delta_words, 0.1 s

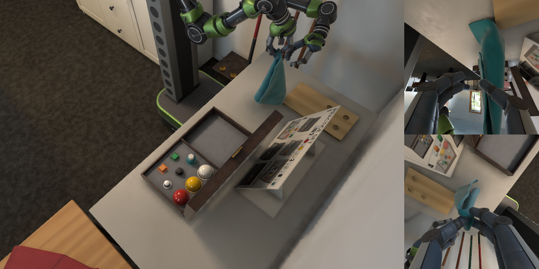R 265 782 820, 0 100 0, -99 0 12, 0, tips 0 -12 144, 12 4 147, -12 3 147. L 370 922 917, -72 64 -26, 31 -3 -95, 26, tips 0 22 146, 12 -21 147, -12 -21 147. Base. Camera 1120, -2 86 50, 100 3 0

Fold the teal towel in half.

R right 3 up 23 near 3 tipaway 0t500519491i500484491m500484492 L left 7 down 14 near 7 tipnear 1 ccw 2 tipleft 8 open 1t500500500i500500500m500500499 B500500500
